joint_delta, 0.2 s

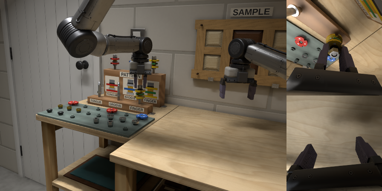R joints -13 8 -32 122 0 -106 32, 250 -99 129, 0 0 -100, 0 -100 0, 94. L joints 10 40 -35 106 38 -90 43, 388 279 125, 0 0 -100, 11 -99 0, 28. Torso joints 775. Base. Camera -631 189 325, 97 7 -24, 8 -100 3

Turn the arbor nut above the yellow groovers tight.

L463453572500459462727500 B500500500
